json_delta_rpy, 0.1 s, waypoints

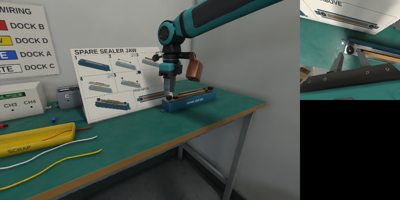R 646 60 90, 0 0 -100, 36 -93 0, 42. Camera 230 461 278, 76 -54 -37, -58 -81 -1

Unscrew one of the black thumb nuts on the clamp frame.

{"arm": {"position": {"x": 1.0, "y": 0.2, "z": -17.9}, "rotation": {"roll": 0.0, "pitch": 0.0, "yaw": 0.2}}}
